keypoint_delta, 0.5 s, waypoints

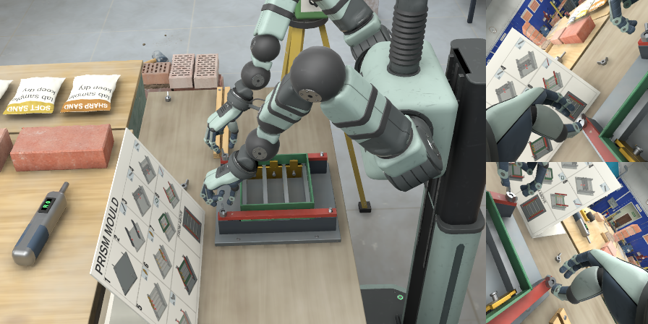R -95 960 1264, 1 100 1, -95 1 -32, 23, tips 13 21 105, 20 57 105, 5 57 105, -8 33 55. L -94 958 1060, -1 100 2, 99 1 -11, 21, tips 13 -23 104, 20 -57 105, 5 -56 105, -8 -34 55. Base. Camera 1065, -3 63 78, 100 5 0

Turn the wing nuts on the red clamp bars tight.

R500498501466501527530501470t500500500i500500500m500500500r500500500 L501527499492500500505499498t500496500i500504499m500502500r501500500
